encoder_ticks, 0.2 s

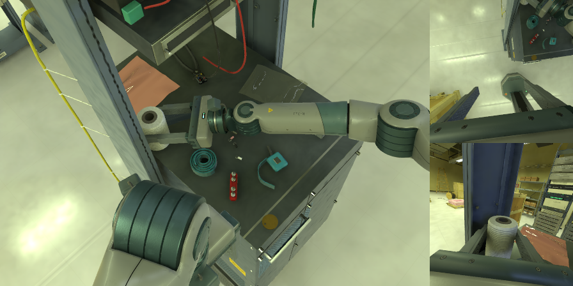R joints 71 17 -82 52 -21 5 -86, 956 -4 1134, 75 63 -18, 64 -77 0, 72. L joints 129 40 -99 105 122 -98 64, 520 205 1400, 0 0 -100, 0 -100 0, 128. Torso joints 868. Camera 386 239 2001, 40 -31 -86, -71 -70 -7
2852,2239,1116,2640,1811,2101,1068,72,3512,2504,919,3239,3440,932,2781,128,868

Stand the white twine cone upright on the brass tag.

2862,2247,1102,2654,1816,2093,1078,64,3512,2504,919,3240,3440,933,2782,128,868
